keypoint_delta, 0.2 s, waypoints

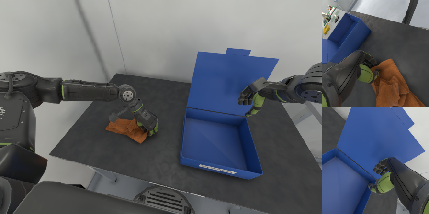R 317 341 295, 0 100 0, 10 0 100, 42, tips 15 18 124, 21 75 125, 4 75 125, -13 76 122, -28 77 109. L -71 525 298, -10 99 6, -87 -12 48, 4, tips 16 -43 120, 21 -61 124, 4 -63 123, -13 -62 122, -28 -64 109. Base. Head 11 49. Camera 1342, 0 75 66, 100 0 0

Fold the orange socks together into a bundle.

R500500500499500496500500505t500500500i500500500m500500500r500500500l500500500 L506486499504501497496500502t501488495i500511497m500505499r500503500l500503500 B500500500 E499500
